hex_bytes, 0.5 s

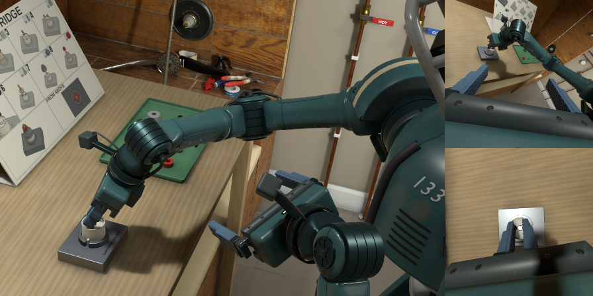R -164 791 892, -47 88 7, 13 -1 99, 15. L 91 567 687, -44 39 81, 74 -35 57, 110. Base. Camera 870, 5 57 82, 100 -9 0

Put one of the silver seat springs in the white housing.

79DA6C6D17F07F7856D40800800800800800800000800800800
